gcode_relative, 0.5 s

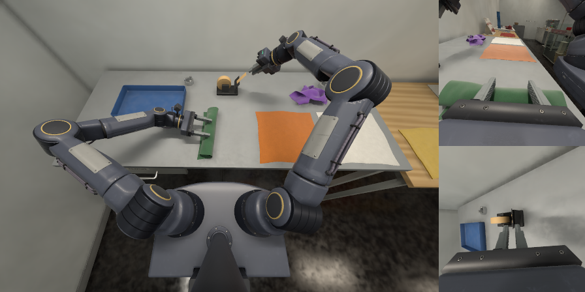R 696 -166 1009, 38 56 -74, 0 -80 -60, 13. L 426 51 911, -9 -97 -24, -100 9 0, 70. Base. Head 0 63. Camera 37 0 1488, 45 0 -89, 0 -100 0

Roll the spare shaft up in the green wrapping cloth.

T2 G91 G1 X-2.0 Y-30.4 Z-3.6
